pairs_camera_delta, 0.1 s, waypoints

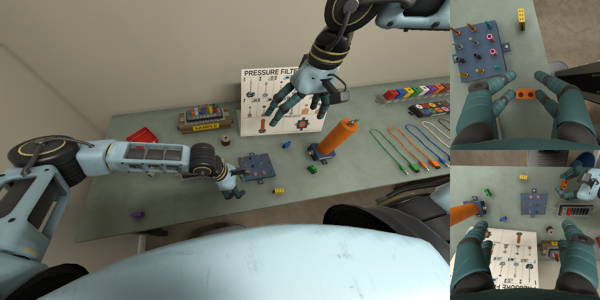R 185 -97 398, 0 53 85, -98 16 -10, 112, tips 19 -66 131, 19 66 131, -19 66 131, -19 -66 131. L 48 132 548, 48 49 73, -6 85 -52, 27, tips 19 22 131, 19 -21 131, -19 -25 132, -19 25 132. Base. Head -11 58. Camera 617, 0 -52 -85

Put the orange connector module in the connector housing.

R: position x=-1 y=+0 z=+0 rotation rx=+0.1 ry=+0.1 rz=-0.1 | L: position x=-57 y=-37 z=-2 rotation rx=+0.0 ry=-2.2 rz=-3.4 grip=+1 thumb thumb_x=+0 thumb_y=+0 thumb_z=+0 index index_x=+0 index_y=-1 index_z=+0 middle middle_x=+0 middle_y=+5 middle_z=-1 ring ring_x=+0 ring_y=-5 ring_z=-1 | base forward=+0 left=+0 turn_left=+0.0
